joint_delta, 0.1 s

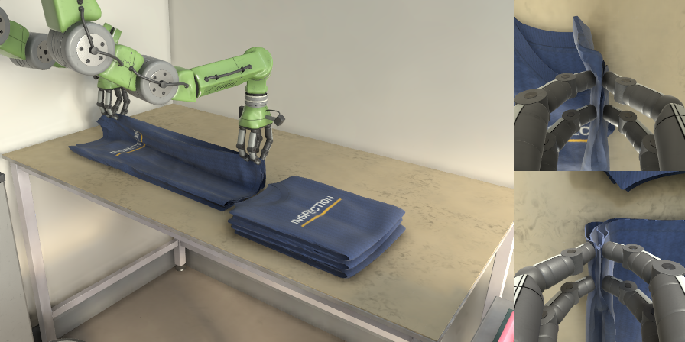R joints 12 6 41 48 140 118 -52, 543 -300 92, -1 0 -100, -100 0 1, 3, tips 18 -9 146, 18 10 146, -18 9 146, -18 -11 147. L joints 12 11 37 47 141 117 -51, 557 296 93, -1 -1 -100, 100 0 -1, 2, tips 18 8 146, 18 -10 146, -18 -8 147, -18 10 147. Torso joints 821. Base. Camera -537 -1099 631, 74 54 -40, 60 -80 2

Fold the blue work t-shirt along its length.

R496555455467522461526497t500525486i500466479m500465478r500536478 L496557452464523457527498t500476485i500535478m500535477r500464477
